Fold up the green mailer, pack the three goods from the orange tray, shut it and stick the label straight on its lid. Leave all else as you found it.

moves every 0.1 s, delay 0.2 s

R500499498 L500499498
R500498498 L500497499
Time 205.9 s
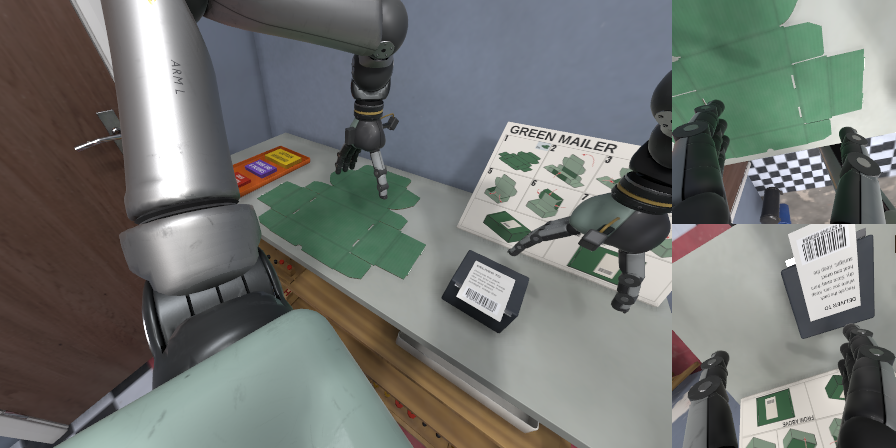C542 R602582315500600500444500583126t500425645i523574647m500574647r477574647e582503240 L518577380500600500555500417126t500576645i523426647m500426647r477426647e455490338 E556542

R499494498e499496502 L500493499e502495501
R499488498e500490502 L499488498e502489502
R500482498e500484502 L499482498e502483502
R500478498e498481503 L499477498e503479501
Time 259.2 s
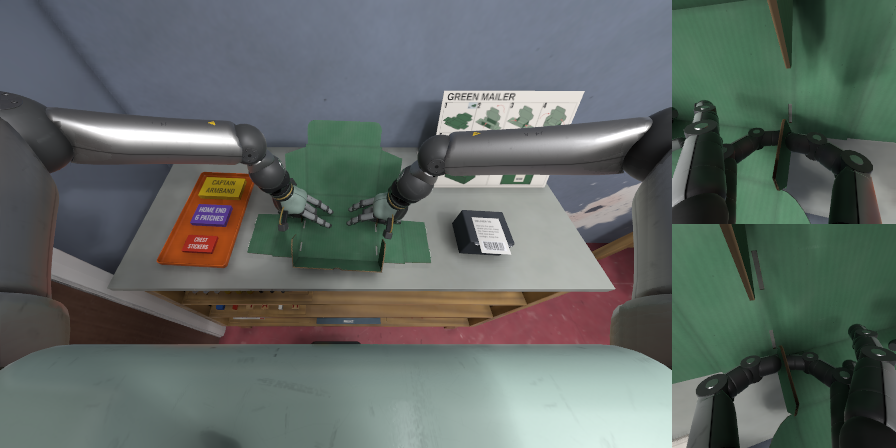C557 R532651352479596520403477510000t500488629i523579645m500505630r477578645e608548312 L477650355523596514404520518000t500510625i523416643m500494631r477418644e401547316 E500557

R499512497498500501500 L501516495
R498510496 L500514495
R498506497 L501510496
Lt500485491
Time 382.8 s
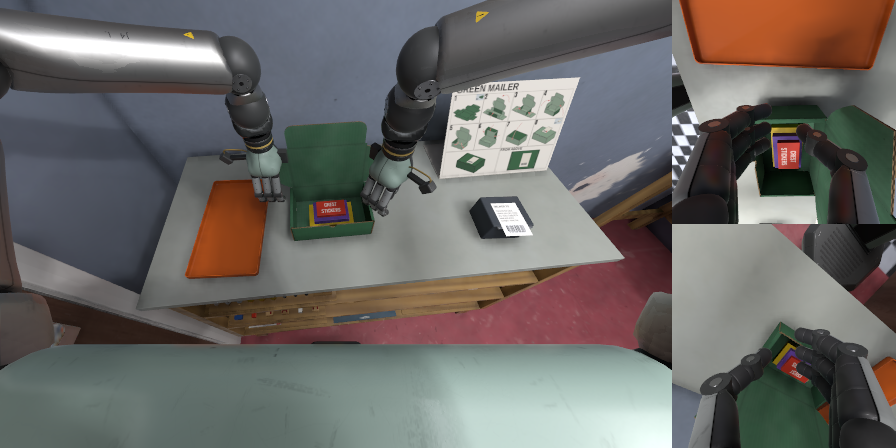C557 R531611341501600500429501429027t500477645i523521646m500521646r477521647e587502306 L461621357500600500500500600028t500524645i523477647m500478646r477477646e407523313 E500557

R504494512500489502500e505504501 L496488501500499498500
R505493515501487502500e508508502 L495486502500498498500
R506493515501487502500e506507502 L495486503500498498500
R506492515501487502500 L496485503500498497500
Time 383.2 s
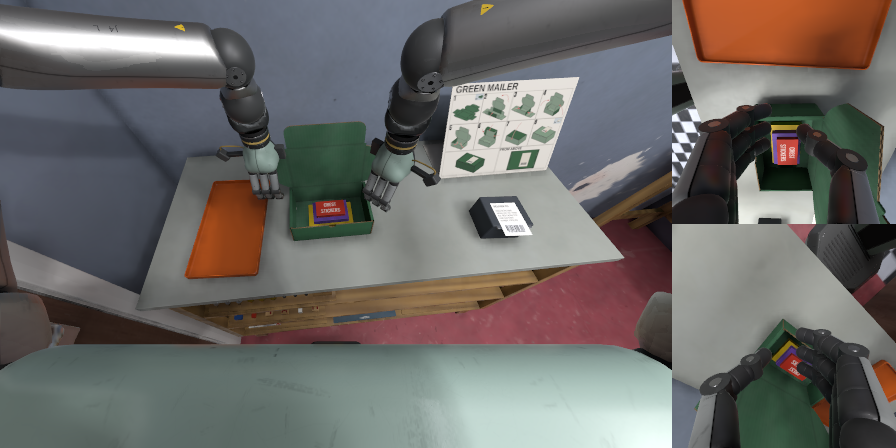C557 R532610345499600500437499422029t500476645i523522646m500522647r477522647e588502306 L460618358502600500499500600028t500524645i523477647m500478646r477477646e405522312 E500557

R506492514501487502500e503504502 L496485502500498497500
R505492514501487502500e505508503 L495486501499498498500
R505493514500487502500 L496486502499499498500
R505494514500487502500 L496486503500499498500e500491496
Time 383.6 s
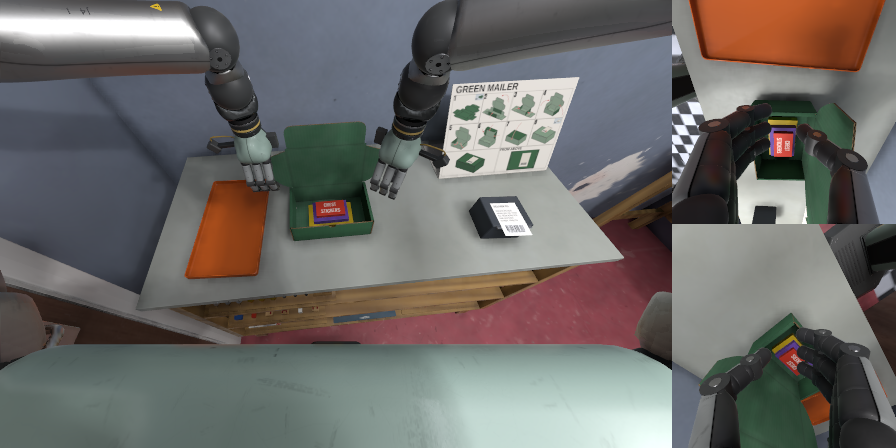C557 R535607352496600501454498411029t500476645i523523646m500523647r477522647e591504306 L458612359506600500495501600028t500524645i523477647m500478646r477477646e402520310 E500557

R505493515501488502500 L496486502500498498500e500487494
R505493514501488502500e499505503 L496486502500498497500e500490495
R506492514501487503500e501508505 L496486502500498497500
R506493514500487503500e498506505 L496487504500498498500
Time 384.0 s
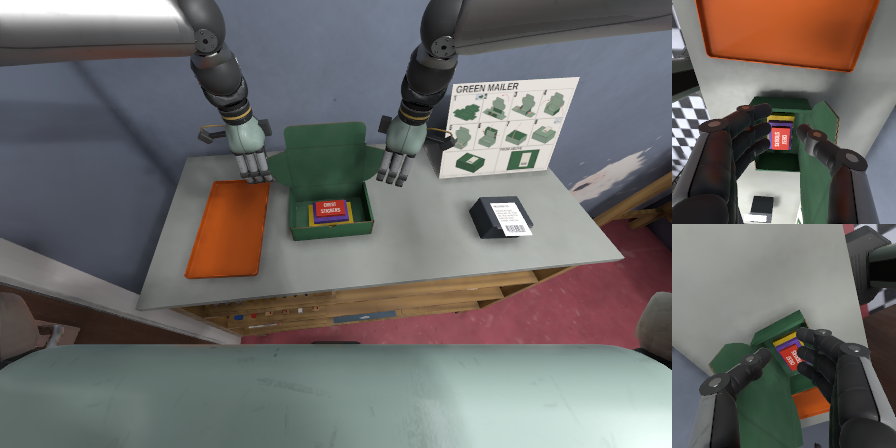C557 R537604359492600500472498404029t500476645i523523646m500523647r477522647e591505306 L456606361509600499493501600028t500524645i523477647m500478646r477477646e401516307 E500557

R506493515500487502500e494502504 L497488506500498498500
R505494514501487502500e493504505 L498490508499498498500
R503494514501487502500e494507507 L499492511499499498500
R502495514501487502500e490506508 L501495512
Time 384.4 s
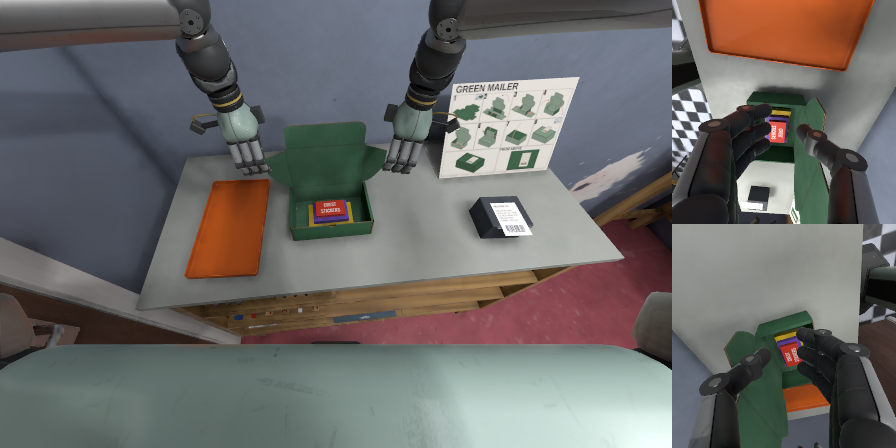C557 R539601366489599498491497400029t500476645i523523646m500523647r477522647e591506308 L454601364513599499490502600028t500524645i523477647m500478646r477477646e400513306 E500557

R501496515500488502500 L502497513
R499497518500493501500 L502500512
R496498520e479509512 L503501513
R493501520e478514514 L503501513
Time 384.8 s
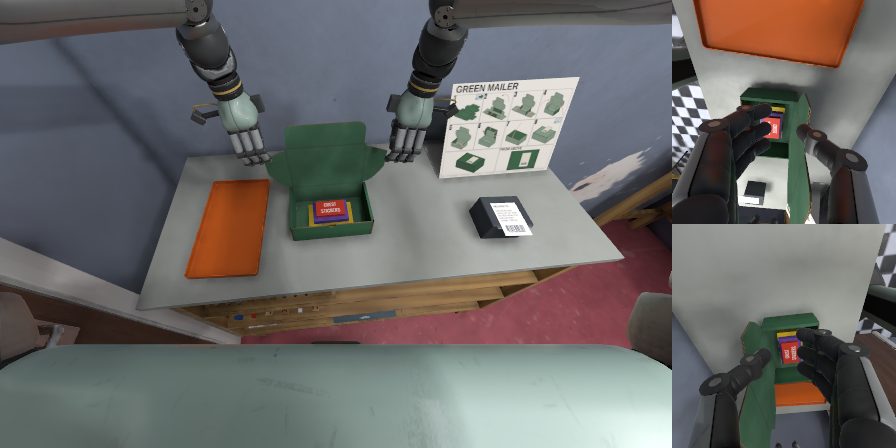C557 R540599372486599496510497400029t500476645i523523646m500523647r477522647e588508310 L455599369514599498490503599028t500524645i523477647m500478646r477477646e404513307 E500557

R491503521e474514514 L503501513
R490503520 L503501512
R491503518 L503501511
R495501510 L502500506
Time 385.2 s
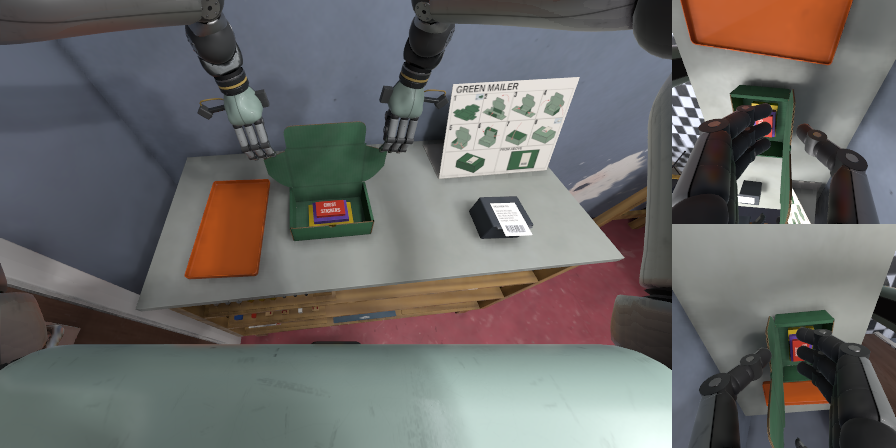C557 R536600382486599496510497401029t500476645i523523646m500523647r477522647e579512315 L456600375514599498490503599028t500524645i523477647m500478646r477477646e409514311 E500557

hold
R501499498
hold
hold
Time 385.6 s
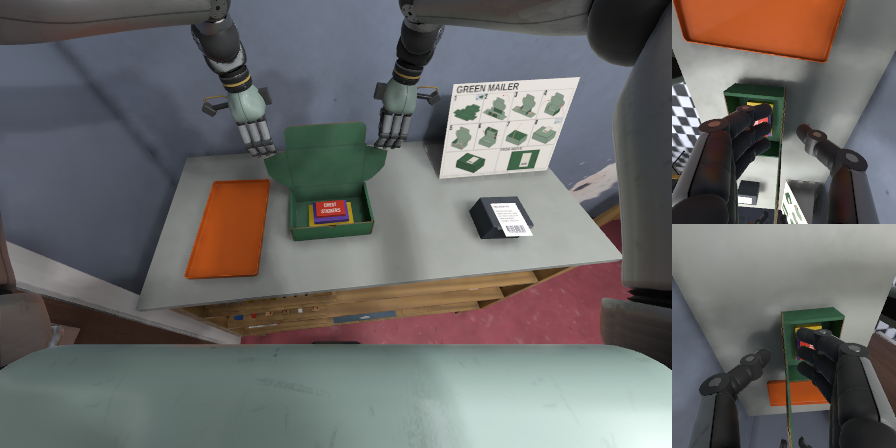C557 R535601386487599496510497401029t500476645i523523646m500523647r477522647e572515317 L457601378514599498490503599028t500524645i523477647m500478646r477477646e413515312 E500557

hold
L500500500
R499500498
hold
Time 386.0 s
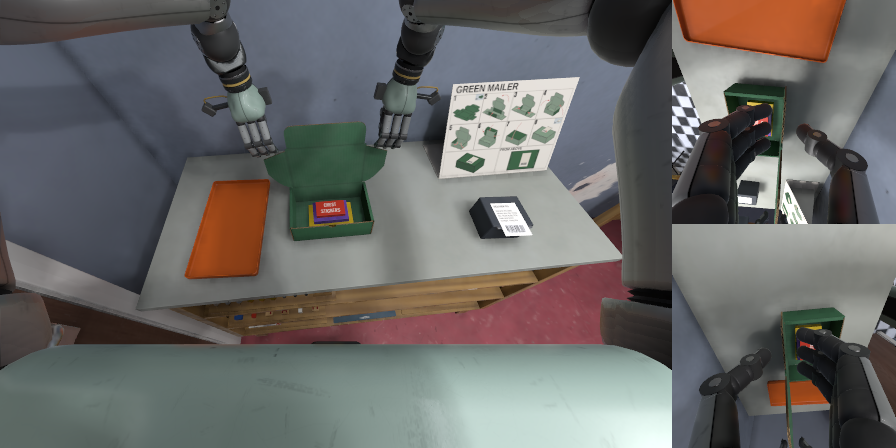C557 R535601386486599496510498401029t500476645i523523646m500523647r477522647e572515317 L457601378514599498490503599028t500524645i523477647m500478646r477477646e412515312 E500557

R500499498
hold
hold
R499507498 L502508498501499500500
R498515498501499500500 L503516497
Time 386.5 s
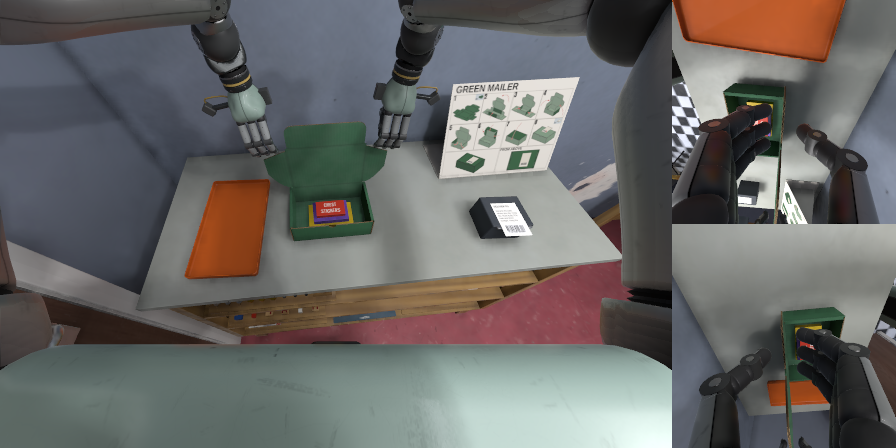C557 R534601386486599496510498401029t500476645i523523646m500523647r477522647e572515317 L457601378514599498490503599028t500524645i523477647m500478646r477477646e413515312 E500557

R498519498 L503519497
R498518498 L503518499
R498518498 L503518499
R498517498 L503516498
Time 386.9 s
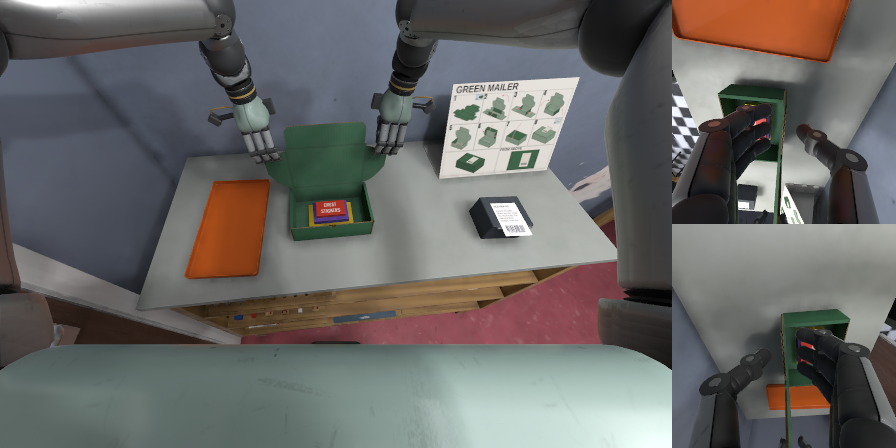C557 R533608386487599497511498401029t500476645i523523646m500523647r477522647e573517318 L458607378514599499489502599028t500524645i523477647m500478646r477477646e411518313 E500557

R499510497 L502510498
R500502498
hold
Rt500501500i500499500m500498500r500498500 Lt500498500i500502500m500501500r500501500
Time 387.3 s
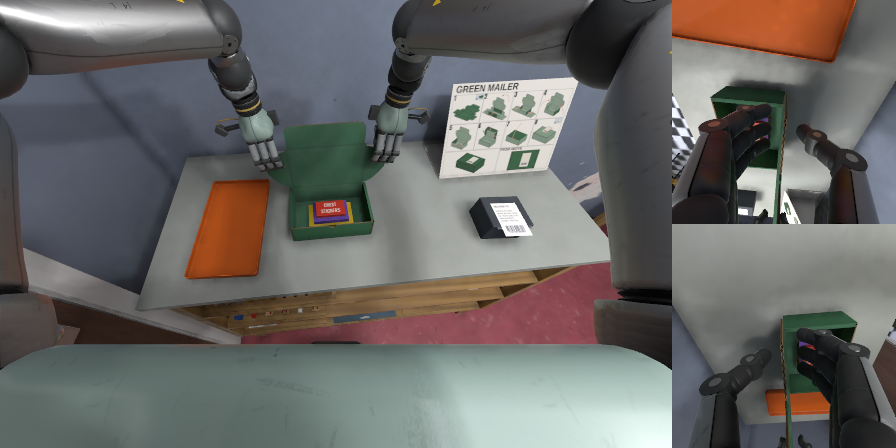C557 R533613386487599497511498401029t500476645i523523646m500523647r477522647e573521319 L458614378514599499489502599028t500524645i523477647m500478646r477477646e411521314 E500557

Rt500504500i500496500m500495500r500495500 Lt500495500i500505500m500505500r500504500
hold
Rt500504500i500496500m500495500r500495500 Lt500495500i500505500m500505500r500504500
Rt500504500i500496500m500495500r500495500 Lt500495500i500505500m500505500r500504500
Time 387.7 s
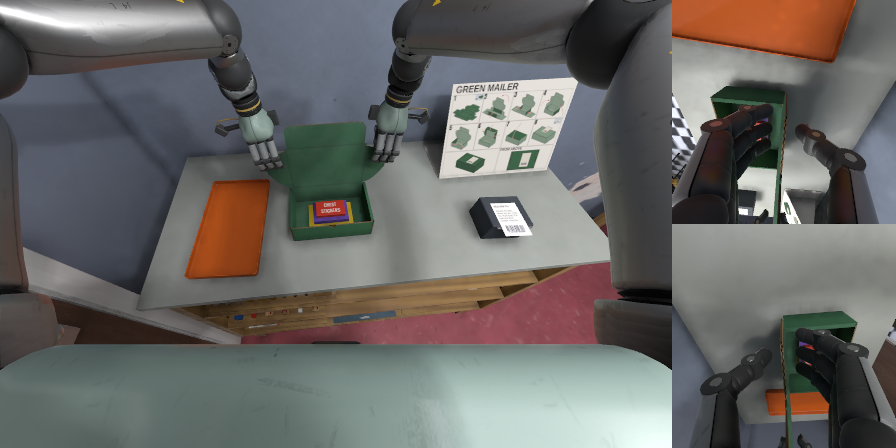C557 R533613386487599497511498401025t500478645i523521646m500520647r477519647e573521320 L458613378514599499489502599023t500521645i523480647m500480646r477479646e411522315 E500557

Rt500504500i500496500m500495500r500495500 L501499498t500495500i500505500m500505500r500504500
Rt500504500i500496500m500495500r500495500 Lt500495500i500505500m500505500r500504500
Rt500504500i500495500m500495500r500495500 Lt500495500i500505500m500505500r500504500
Rt500504500i500495500m500495500r500495500 Lt500495500i500505500m500505500r500504500
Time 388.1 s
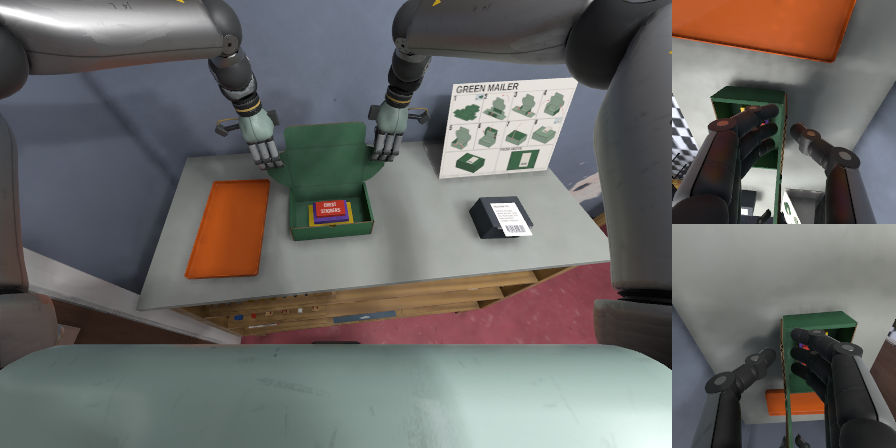C557 R533613386487599497511498401015t500482645i523516646m500514647r477514647e573521320 L459613378514599499489502599012t500516645i523486647m500486646r477484646e411522315 E500557

Rt500504500i500495500m500495500r500495500 Lt500495500i500505500m500505500r500504500
Rt500504500i500495500m500495500r500495500 Lt500495500i500505500m500505500r500504500
Rt500504500i500495500m500495500r500495500 Lt500495500i500505500m500505500r500504500
Rt500504500i500495500m500496500r500499500 Lt500500499i500501500m500501500r500504501
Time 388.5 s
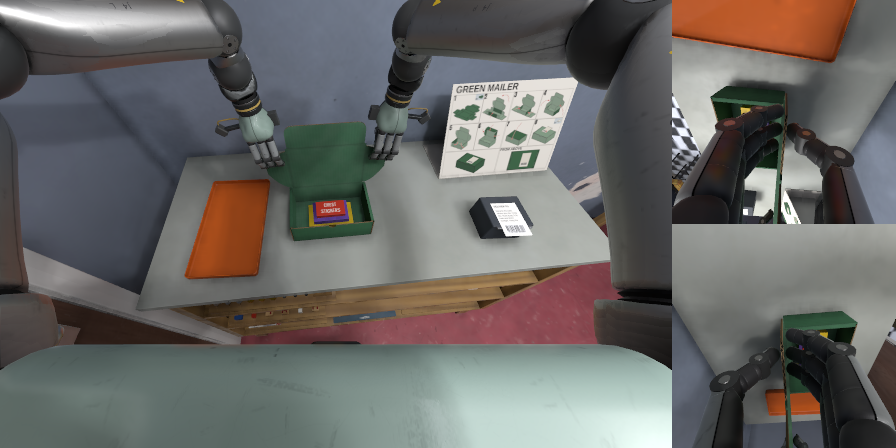C557 R533613386487599497511498401005t500486645i523511646m500509647r477508647e573521320 L459613378514599499489502599002t500511645i523491647m500491647r477488646e411522315 E500557

Rt500499500i500498500m500499499r500499499 Lt500500499r500504500
Rt500505498i500498499m500497498r500496498 Lm500500499r500505500
Rt500511495i500496498m500494497r500492497 Lt500494498i500504499m500504499r500501499
Rt500515492i500494496m500492496r500491496 Lt500488495i500507497m500507497r500503498
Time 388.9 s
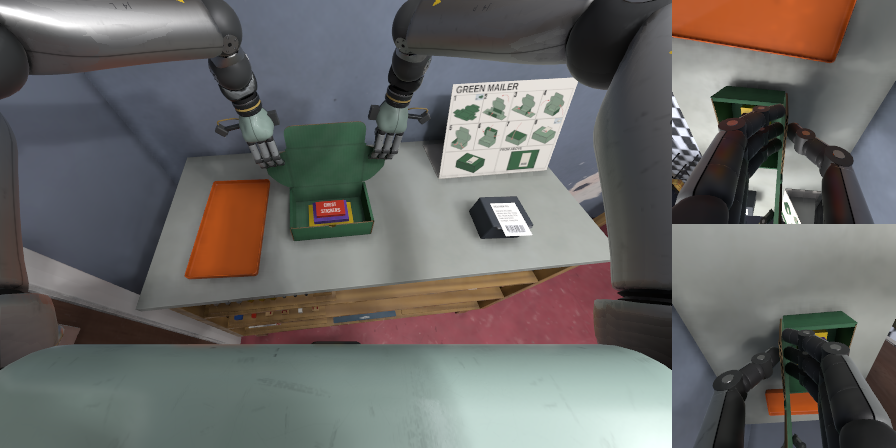C557 R533613386487599497511498401001t500488645i523507647m500507647r477507647e573521320 L459613378514599499489502599001t500511645i523492647m500492647r477492647e411522315 E500557

Rt500514493i500494497 Lt500483492i500510496m500509496r500506496
Ri500493497m500492497 Lt500483492m500509496r500507497
Rr500492497
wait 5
R501498498
hold
hold
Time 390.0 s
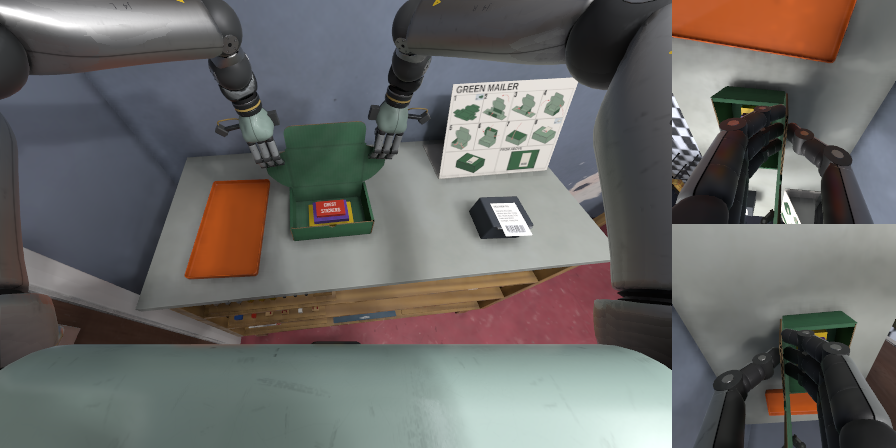C557 R533613386487599497511498401000t500490644i523506646m500505646r477505647e573521319 L459613378514599499489502599000t500509645i523494647m500493646r477493646e411522315 E500557

hold
R501499496500508500500 L501498496501492500500
R500499493500516500500 L502498493501485500500
R500498491501519500500 L502499491500482501500
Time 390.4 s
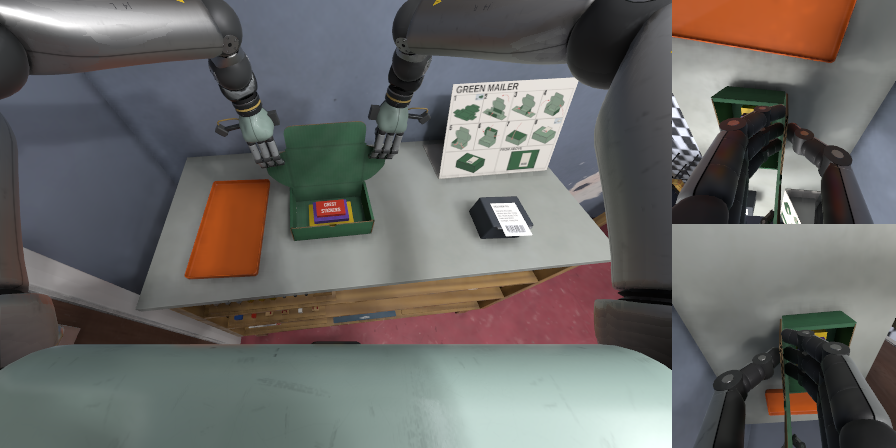C557 R533613386487599497510498400000t500490644i523506646m500505646r477505647e573521319 L459613378514599500488502599000t500509645i523494647m500493646r477493646e411522315 E500557

R500498491501518500500i500495498r500491496 L502499491500481501500
R500499491500518500500 L503499492501482500500
R499499491500519500500 L503500492501482500500
R497499492501519500500 L504500492501481500500
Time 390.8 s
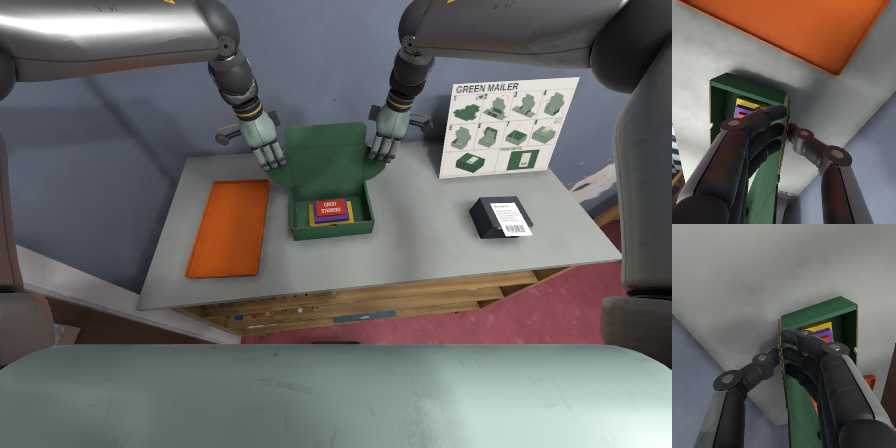C557 R533613383486599501483499402000t500490644i523505646m500505646r477506647e580522318 L459613375513599504461501592000t500509645i523495647m500493646r477492646e407523313 E500557

R497499492501518500500 L505499492501481500500
R497499491501518500500 L505499492501482500500
R497499491502518501500 L506499492501482500500e502500501
R496499491502518501500 L506500493502482500500
